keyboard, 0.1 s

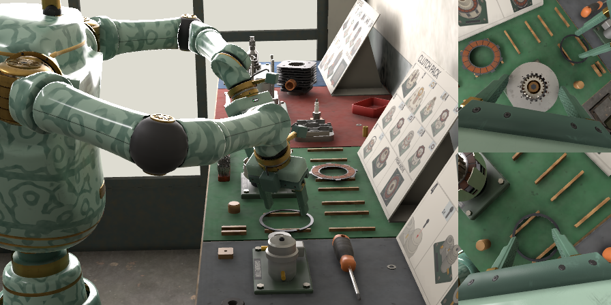R 98 608 1427, 20 92 34, 87 0 -50, 69. L 72 551 1634, 38 84 -39, -71 -1 -70, 101. Base. Camera 1499, -1 33 95, 100 3 0

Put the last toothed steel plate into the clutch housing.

R> f7 x1 L> f5 x11
